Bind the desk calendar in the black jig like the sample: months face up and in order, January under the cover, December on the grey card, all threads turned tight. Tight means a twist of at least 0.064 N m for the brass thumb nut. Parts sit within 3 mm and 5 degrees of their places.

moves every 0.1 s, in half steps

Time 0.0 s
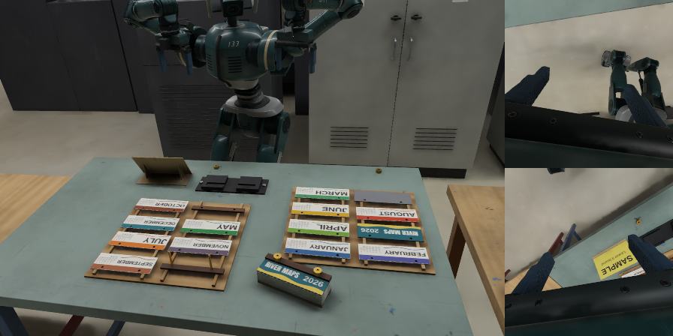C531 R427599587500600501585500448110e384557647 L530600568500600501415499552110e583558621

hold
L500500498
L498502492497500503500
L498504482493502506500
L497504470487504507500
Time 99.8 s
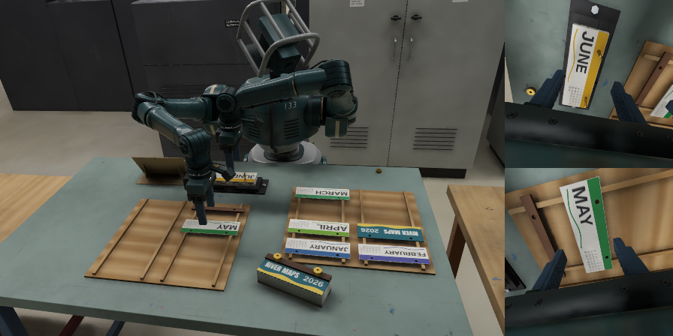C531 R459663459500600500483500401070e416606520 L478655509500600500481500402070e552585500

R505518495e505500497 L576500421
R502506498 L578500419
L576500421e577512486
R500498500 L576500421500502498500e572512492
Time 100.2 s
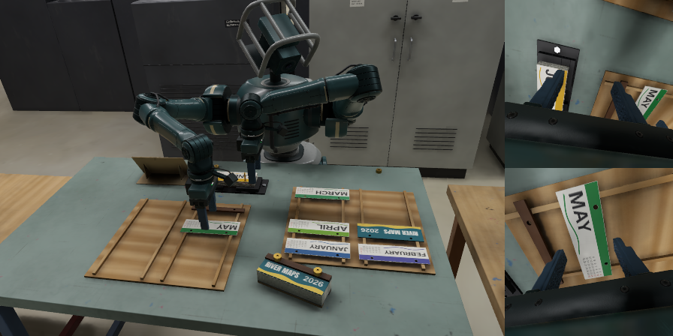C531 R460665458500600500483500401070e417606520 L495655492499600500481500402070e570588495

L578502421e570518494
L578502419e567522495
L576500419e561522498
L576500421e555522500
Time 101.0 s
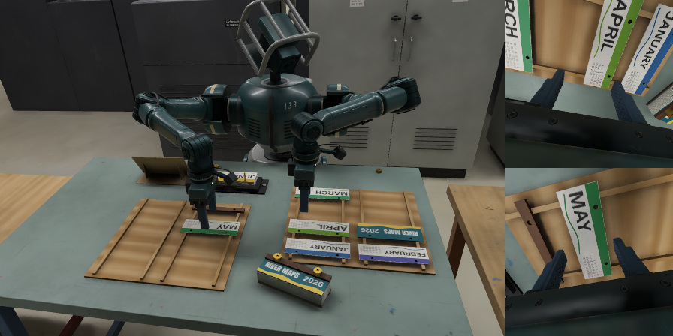C531 R460665459500600500483500401070e416606520 L528657458500600500480500402070e594599494

L543546455e519526496
L523538474
L508522490
L502508498
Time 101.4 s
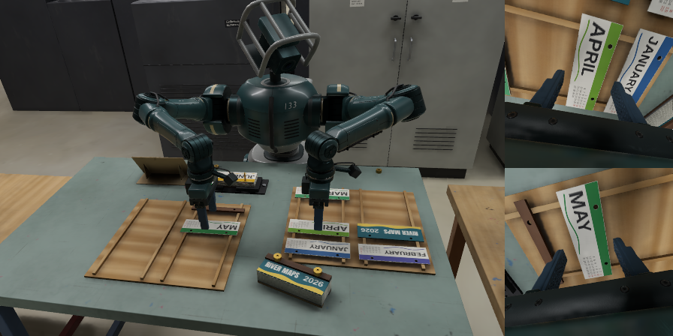C531 R460665459500600500483500401070e416606520 L534665451500600500480501402070e597603493

hold
hold
R500516498
R500530498
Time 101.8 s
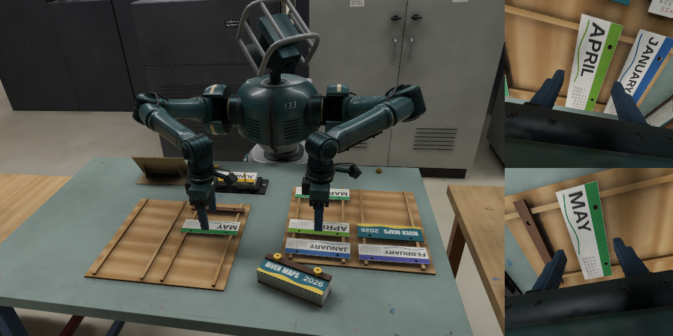C531 R460666458500600500483500401070e416606519 L534665451500600500480500402070e597603493

R500536498
R498532498
R500520500
hold
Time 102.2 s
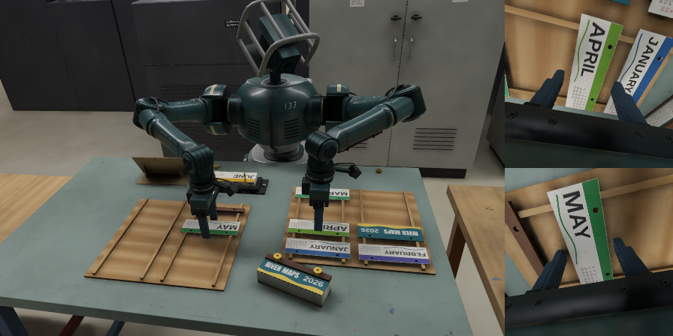C531 R460673458500600500483500401070e416609519 L534665451500600500480500402070e597603493

hold
R500500500500500500479
hold
hold
hold
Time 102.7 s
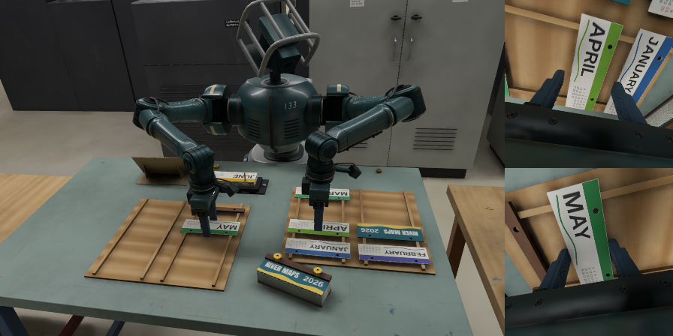C531 R460673458500600500483500401055e416609519 L534665451500600500480500402070e597603493

hold
hold
R500496500500500500493
R501480504500500500504
R502458510
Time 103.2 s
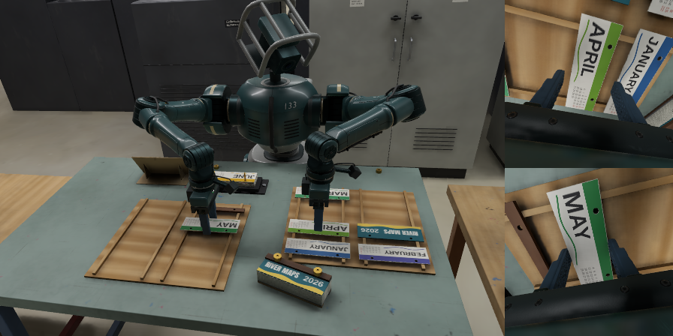C531 R460670459500600500483500401055e416608519 L534665451500600500480500402070e597603493

R504436528
R509424549
R517438574
R521460594e470466546
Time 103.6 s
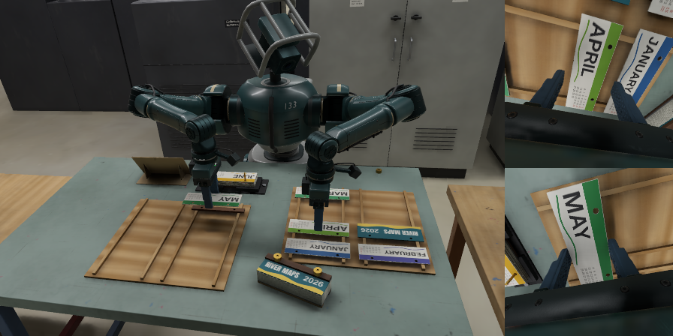C531 R463656471500600499483499401055e412601525 L534665451500600500480500402070e597603493

R522480606502502500500e468472546
R523492610e469480544
R525498609502502500500
R525500607
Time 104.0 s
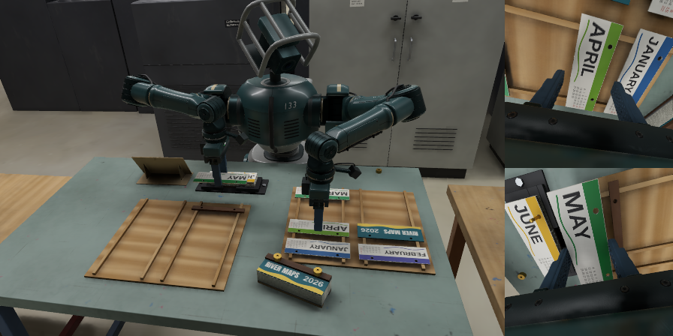C531 R468654495500600499482499402055e405596535 L534665451500600500480500402070e597603493

R522502596
R518504580502502500500
R515508564e494488520
R513512555
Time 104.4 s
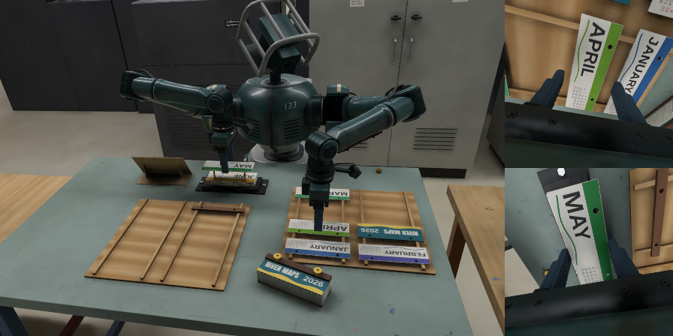C531 R471655511500600499481499402055e403594540 L534665451500600500480500402070e597603493

R511514549
R509514541
R505510523
R502504508
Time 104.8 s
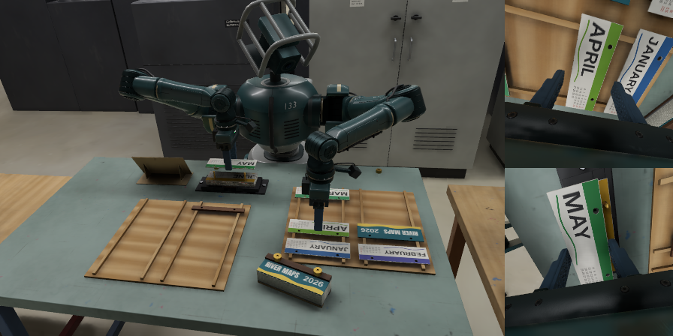C531 R473657518500600500481500402055e402593542 L534665451500600500480500402070e597603493

hold
hold
R500500498
R498500492
R498502490
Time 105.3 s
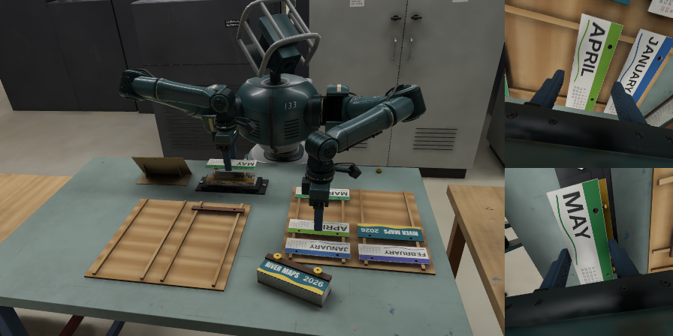C531 R473657517500600500481500402055e402594542 L534665451500600500480500402070e597603493

R500502490
R499502488
R497502488
R498504490
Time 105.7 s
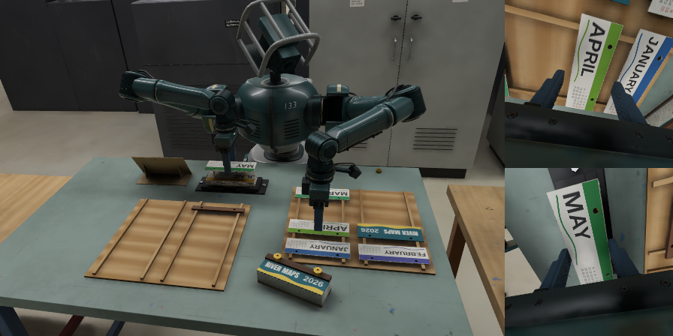C531 R472658515500600500481500402055e402594541 L534665451500600500480500402070e597603493

R499506494
R499508496
R500510498
R500510500
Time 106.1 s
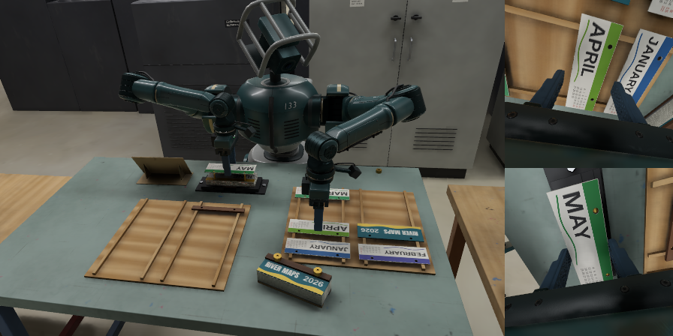C531 R472660514500600500481500402055e402595540 L534665451500600500480500402070e597603493

R500510500
R500510500
R500512500
R500512500
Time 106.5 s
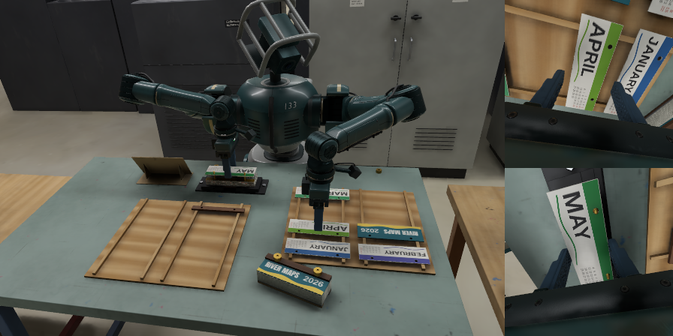C531 R472662514500600500481500402055e402596539 L534665451500600500480500402070e597603493

R500510500
R500510500
R500510500
R500510500e504496499
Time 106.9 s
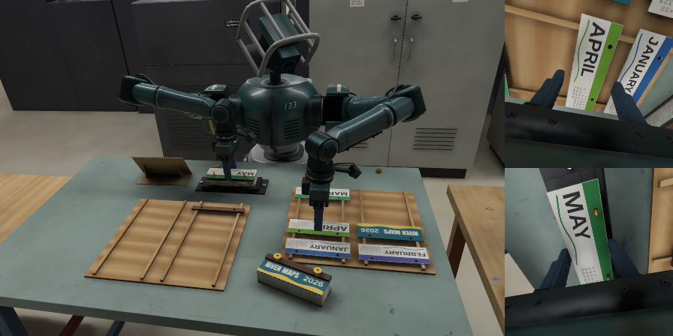C531 R472664514500600500481500402055e402597538 L534665451500600500480500402070e597603493

R500510500
R502510500
R500512500
R500512500
R500500500
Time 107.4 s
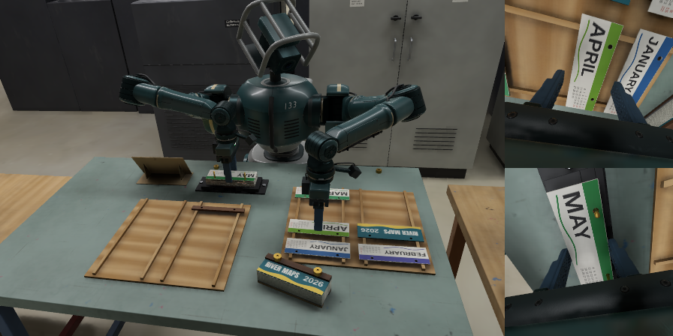C531 R472666514500600500481500402055e403597538 L534665451500600500480500402070e597603493

hold
hold
hold
hold
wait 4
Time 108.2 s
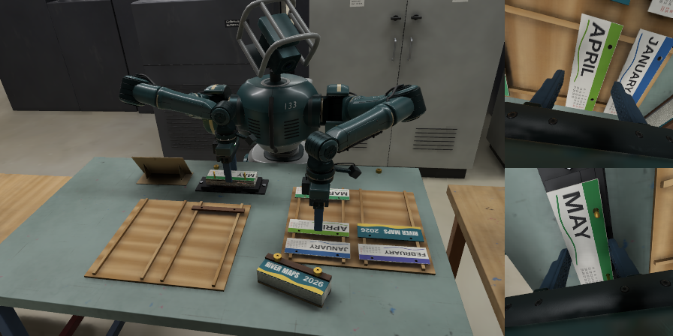C531 R473666514500600500481500402055e402597538 L534665451500600500480500402070e597603493

R500500500500500500515 L500516500
L498530502500502500500
L500536502
R500498500 L500532500500500500479
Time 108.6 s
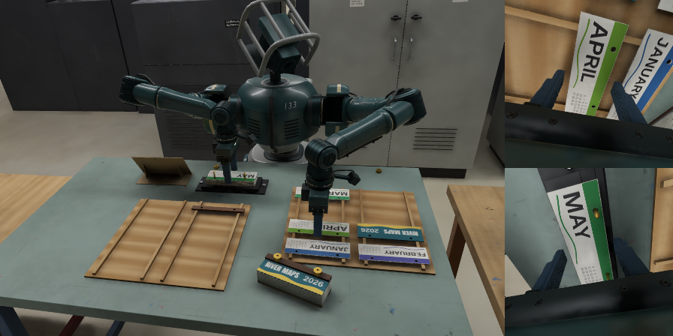C531 R472666514500600500481500402070e402597538 L534671452500600500479500402070e597605492

R500486500 L500520500500500500500
R498470498
R495452495 L500500500
R486442485
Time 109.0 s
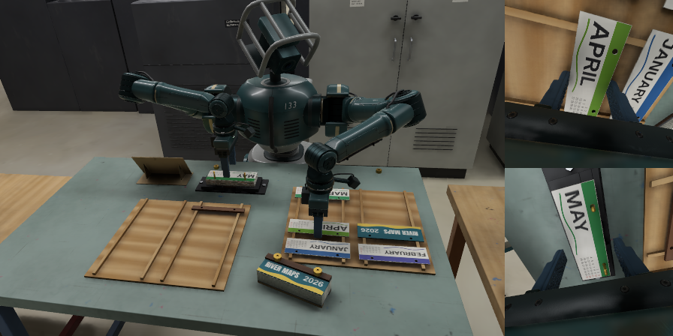C531 R472658513500600500481500402070e402595540 L534673452500600500479500402055e597606491

R464462461
R442486435e478516513 L500496500500500500493
R430500426e479522509 L498482500500500500504
R430498426e484522504 L495462505
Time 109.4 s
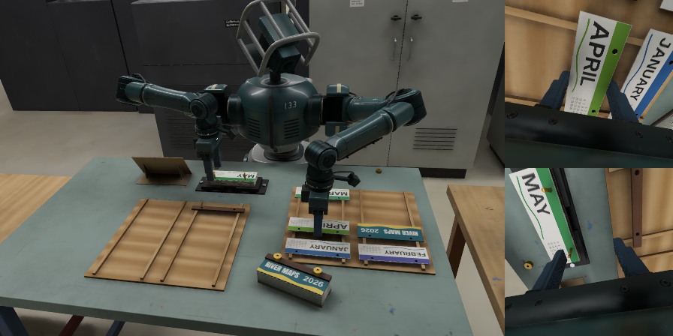C531 R459655500501600500481501402070e398598543 L534670452500600500479500402055e597605492

R432500427498498502500e491520498 L484440518
R434500427e495516495 L472426531
R443502437e498514492 L454434550
R453500449e500510492 L441454565
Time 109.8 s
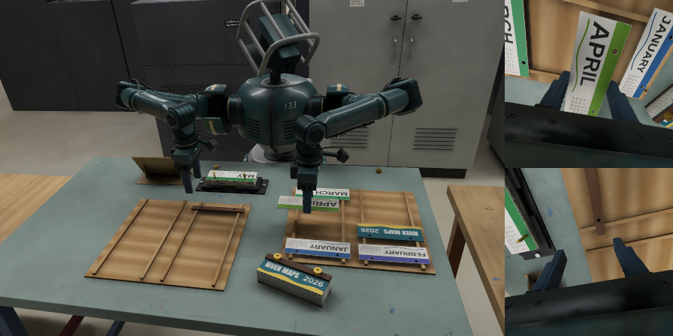C531 R446655486500600500482500402070e396602542 L526657460500600500480500402055e595599494

R462500459e502506491 L433476575
R467500462 L430490578
R470502466 L428498578
R475502471 L428500578e447476502
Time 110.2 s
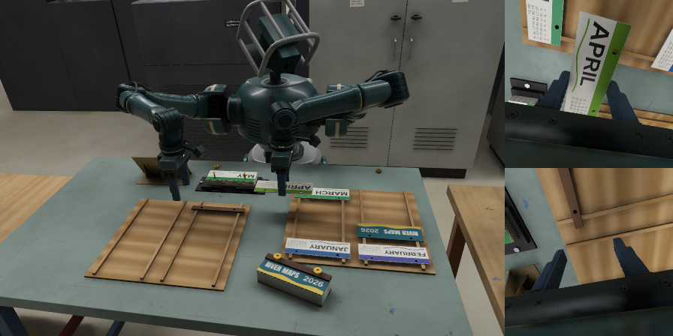C531 R439655478500600500482500402070e397603540 L511655477501600500480500402055e586593494

R484500483 L428498580e442474505
L428498580500498500500e438476506
L428500580e434480509
L428500578e431482512
